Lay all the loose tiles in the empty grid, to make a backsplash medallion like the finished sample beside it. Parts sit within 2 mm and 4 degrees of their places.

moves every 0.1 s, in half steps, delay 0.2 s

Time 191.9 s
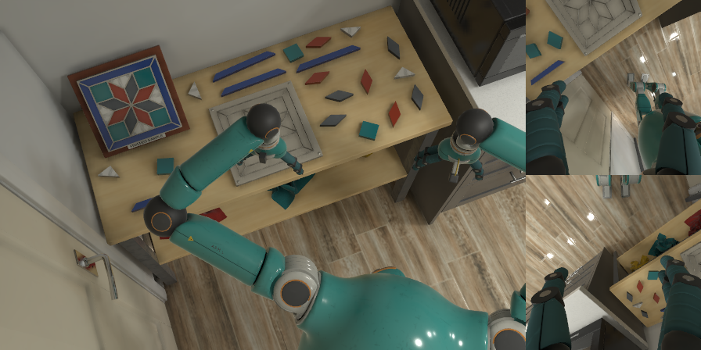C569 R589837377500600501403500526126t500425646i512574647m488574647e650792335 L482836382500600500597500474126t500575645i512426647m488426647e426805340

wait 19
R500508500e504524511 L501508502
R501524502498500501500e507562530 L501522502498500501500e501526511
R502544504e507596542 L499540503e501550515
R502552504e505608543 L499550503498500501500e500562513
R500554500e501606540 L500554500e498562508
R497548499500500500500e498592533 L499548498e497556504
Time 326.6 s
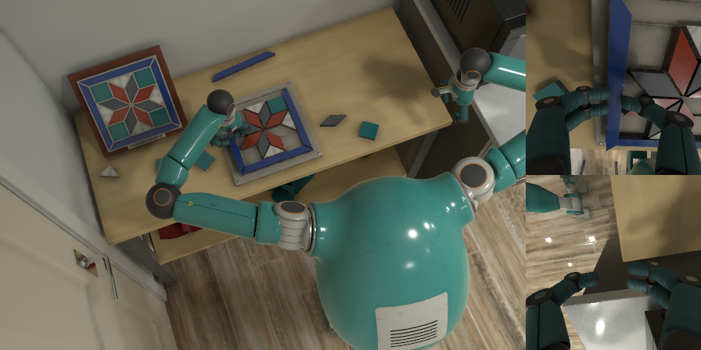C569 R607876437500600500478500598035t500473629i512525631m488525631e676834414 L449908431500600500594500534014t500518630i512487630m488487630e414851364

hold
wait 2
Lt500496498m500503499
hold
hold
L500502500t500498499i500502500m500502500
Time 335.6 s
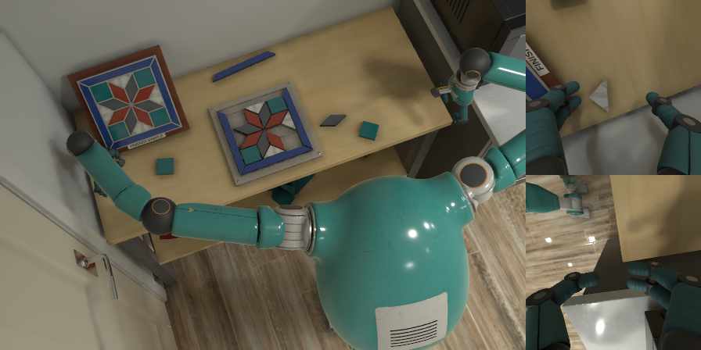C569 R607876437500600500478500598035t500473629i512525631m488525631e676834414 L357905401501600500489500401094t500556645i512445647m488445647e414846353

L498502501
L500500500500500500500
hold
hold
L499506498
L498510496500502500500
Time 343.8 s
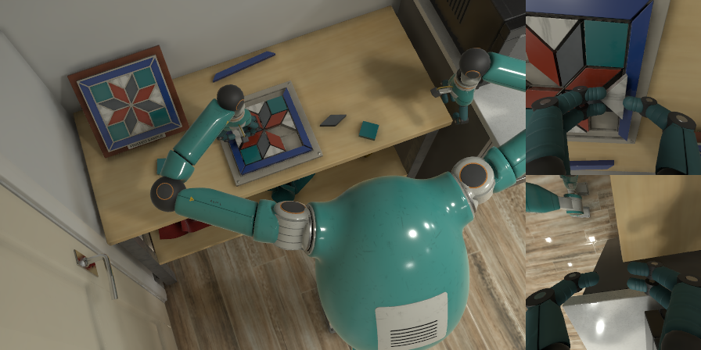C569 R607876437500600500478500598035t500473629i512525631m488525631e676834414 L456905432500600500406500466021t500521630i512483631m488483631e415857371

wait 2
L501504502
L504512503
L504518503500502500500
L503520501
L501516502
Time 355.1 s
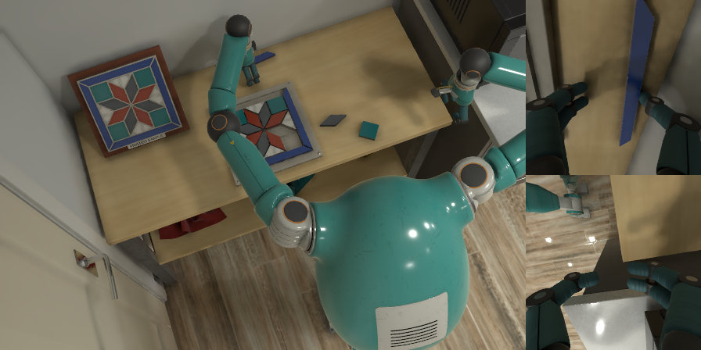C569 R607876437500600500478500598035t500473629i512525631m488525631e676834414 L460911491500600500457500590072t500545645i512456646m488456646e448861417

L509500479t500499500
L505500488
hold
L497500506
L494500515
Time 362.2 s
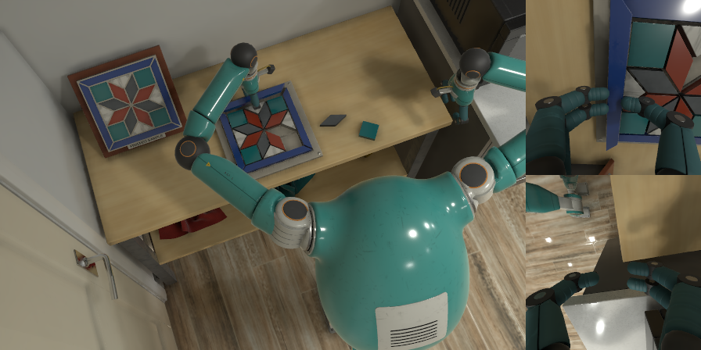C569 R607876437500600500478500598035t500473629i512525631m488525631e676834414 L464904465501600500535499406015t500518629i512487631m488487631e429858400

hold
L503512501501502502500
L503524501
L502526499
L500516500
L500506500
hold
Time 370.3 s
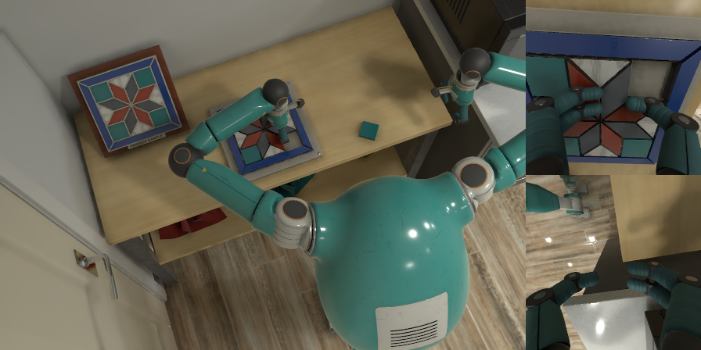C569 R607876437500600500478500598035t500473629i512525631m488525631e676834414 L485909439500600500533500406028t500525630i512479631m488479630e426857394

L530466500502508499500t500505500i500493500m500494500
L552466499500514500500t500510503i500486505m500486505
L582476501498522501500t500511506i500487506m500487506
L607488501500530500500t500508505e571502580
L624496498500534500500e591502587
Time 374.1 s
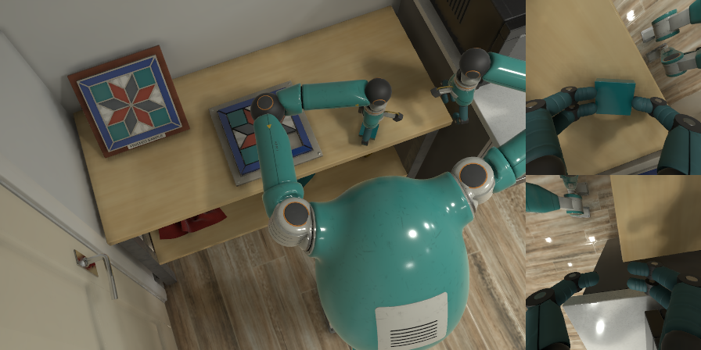C569 R607876437500600500478500598035t500473629i512525631m488525631e676834414 L553911439500600500469500405043t500532630i512472630m488472630e479858431

L456460494500486500500t500496498
L429474491500478500500
L406486487500470500500
L392494486500464500500
L387498484500462500500e392496448
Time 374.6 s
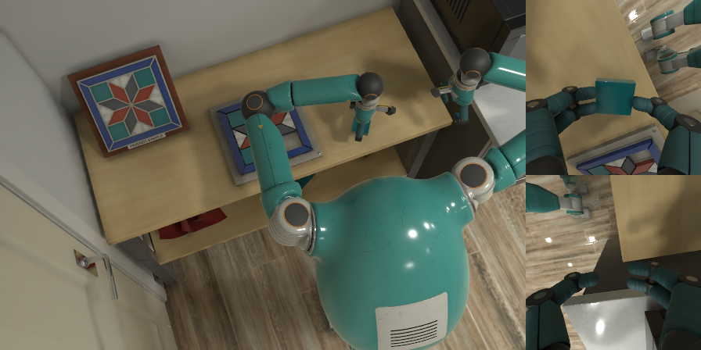C569 R607876437500600500478500598035t500473629i512525631m488525631e676834414 L541901437500600500481500402043t500532630i512472632m488472631e465853426

L384500484500462500500e392492436
L386502483498462501500e400494429
L391506484498464501500e408494423
L402510487498468501500
L422516490500474500500
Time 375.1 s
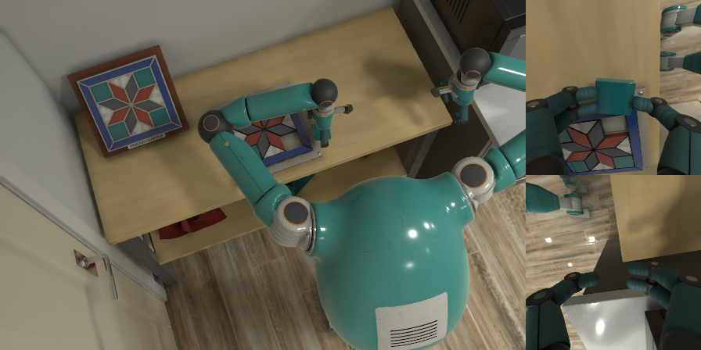C569 R607876437500600500478500598035t500473629i512525631m488525631e676834414 L511901432500600501516501401043t500532630i512472632m488472631e438852409

L443520492500482500500
L466514496498490501500
L486508499498494501500
L496502500
hold
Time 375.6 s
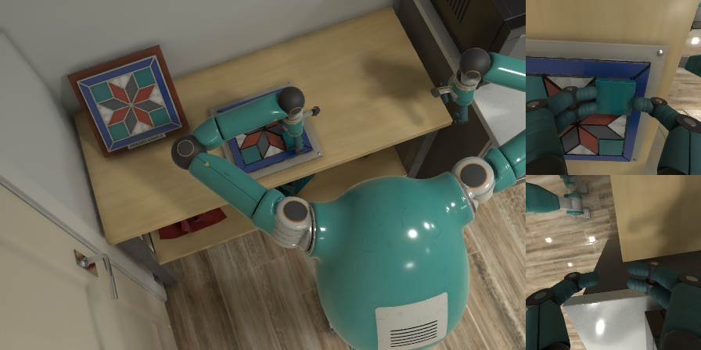C569 R607876437500600500478500598035t500473629i512525631m488525631e676834414 L495905430500600500534500406043t500532630i512472632m488472631e428852397

L500500500
hold
hold
L501510502
L501520502
L500520500
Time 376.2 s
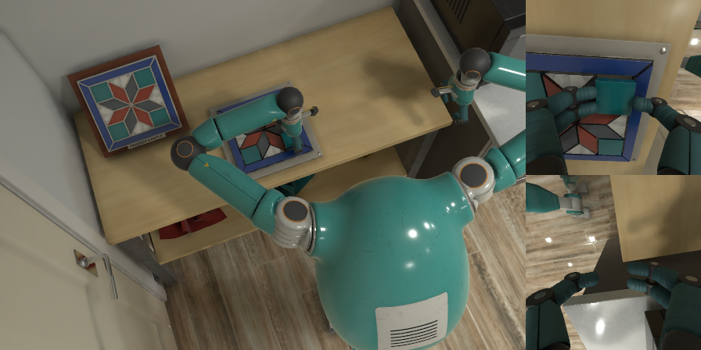C569 R607876437500600500478500598035t500473629i512525631m488525631e676834414 L495905430500600500534500406043t500532629i512472632m488472631e428853397

L500514500
hold
hold
hold
hold
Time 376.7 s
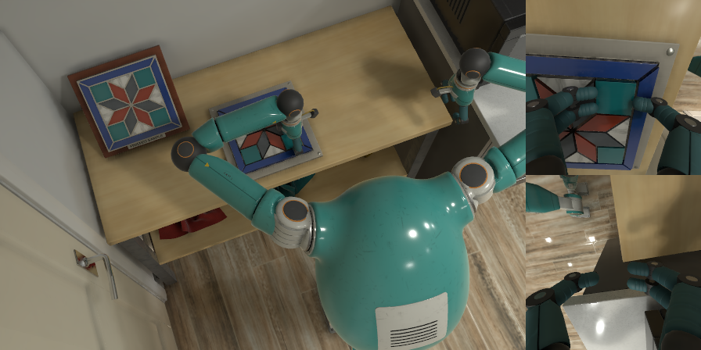C569 R607876437500600500478500598035t500473629i512525631m488525631e676834414 L495909430500600500534500406043t500533629i512473631m488472631e428854397

hold
L500500500t500498499i500502499m500501499
L500494500t500501500i500501500m500501500
L501474502t500502502i500498500m500498500
L503452505t500503504i500497500m500497500
L506438515t500505509i500488509m500488509
L512432526t500516514i500483515m500483515
L519432542t500520511i500478513m500478513e529466532
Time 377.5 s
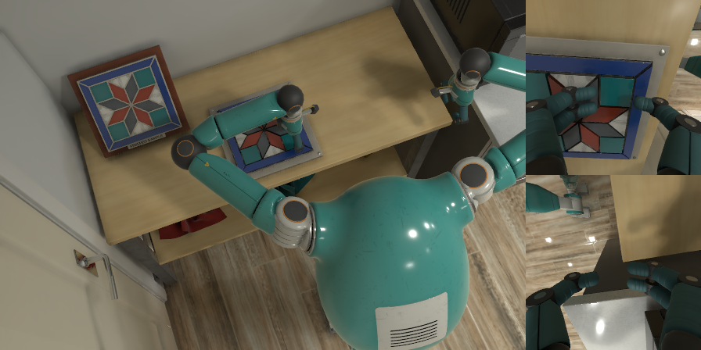C569 R607876437500600500478500598035t500473629i512525631m488525631e676834414 L495900432500600500534500406050t500536634i512469633m488469633e429851398

Re499496498 L523432556t500526507i500480507m500480507e537468539
L525434559t500516502i500485502m500486502e544462540
L524438557t500507500i500488501m500488501e542454532
L519446547t500502499i500493500e535458522
L514462534e526468513
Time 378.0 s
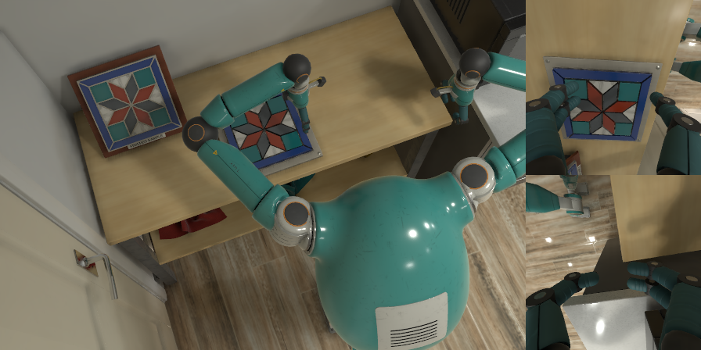C569 R607876437500600500478500598035t500473629i512525631m488525631e676833414 L501882446500600499534499406105t500563646i512441647m488441647e439841408

L509478520e515478506
L503490510502500499500e507484501
Le501490497
hold
L500500500
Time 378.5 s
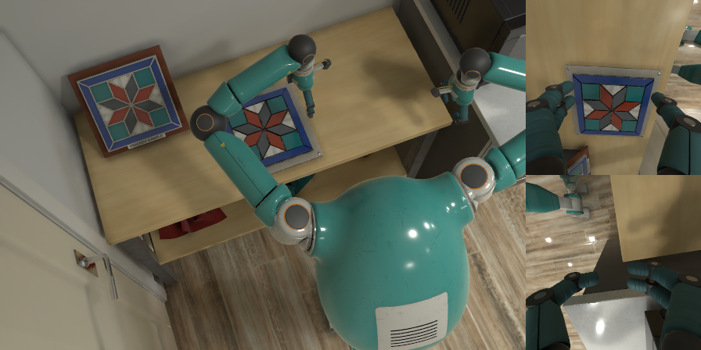C569 R607876437500600500478500598035t500473629i512525631m488525631e676833414 L503876451500600500534500406110t500564645i512437647m488437647e443835409

hold
hold
hold
hold
hold
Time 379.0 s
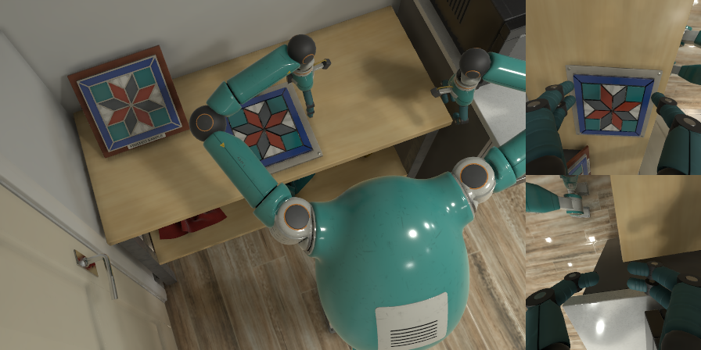C569 R607876437500600500478500598035t500473629i512525631m488525631e676833414 L503876451500600500534500406110t500564645i512437647m488437647e443835409

hold
hold
hold
hold
hold
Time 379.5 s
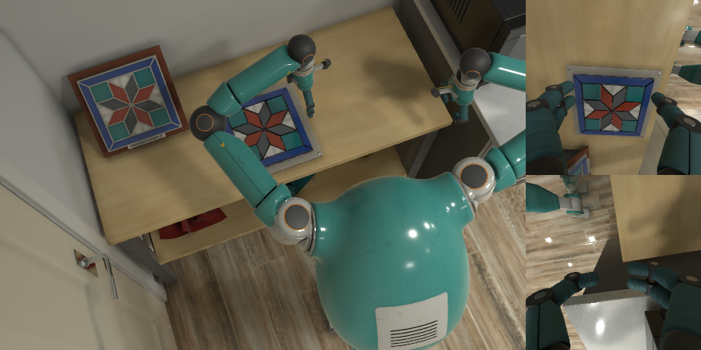C569 R607876437500600500478500598035t500473629i512525631m488525631e676833414 L503876451500600500534500406110t500564645i512437647m488437647e443835409

done
